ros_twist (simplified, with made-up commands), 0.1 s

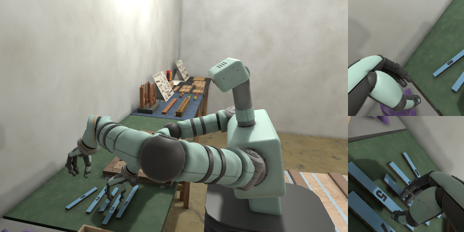R 548 139 28, 0 0 -100, 100 5 0, 25, tips 12 21 104, 18 58 106, 3 58 105. L 612 250 195, 0 0 -100, -98 18 0, 26, tips 13 -20 104, 18 -58 105, 3 -59 105. Base. Camera 184 867 638, 19 -93 -32, -98 -21 4

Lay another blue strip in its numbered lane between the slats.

right_twist: {linear: {x: -0.003, y: 0.004, z: -0.059}, angular: {x: 0.00, y: 0.00, z: 0.00}}
right_gripper: {position: 0.018}
right_thumb: {thumb_x: -0.001, thumb_y: 0.025, thumb_z: 0.000}
right_index: {index_x: 0.000, index_y: -0.030, index_z: 0.000}
right_middle: {middle_x: 0.000, middle_y: -0.025, middle_z: 0.000}
left_twist: {linear: {x: 0.000, y: 0.000, z: 0.000}, angular: {x: 0.00, y: 0.00, z: 0.00}}
left_gripper: {position: 0.026}
left_thumb: {thumb_x: 0.000, thumb_y: 0.000, thumb_z: 0.000}
left_index: {index_x: 0.000, index_y: 0.000, index_z: 0.000}
left_middle: {middle_x: 0.000, middle_y: 0.000, middle_z: 0.000}
cmd_vel: {linear: {x: 0.000, y: 0.000}, angular: {z: 0.00}}
